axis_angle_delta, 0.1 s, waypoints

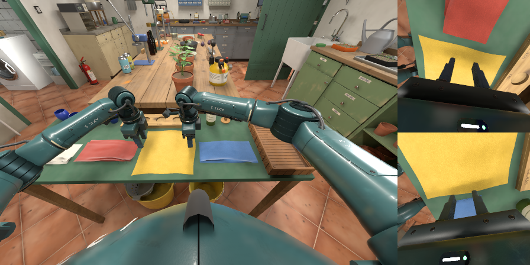R 493 36 866, 0 -1 -100, 100 2 0, 38. L 490 245 867, 0 -1 -100, 100 0 0, 41. Base. Head 0 45. Camera 111 0 1298, 71 0 -71, 0 -100 0

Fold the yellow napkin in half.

right position: 0.0 0.2 -0.7; rotation: 0.42 -0.90 0.10 0.6; gripper: 3.9
left position: 0.1 0.2 -0.7; rotation: 0.70 -0.71 -0.08 0.1
base: 0.0 0.0 0.0
head: 0.1 -0.1
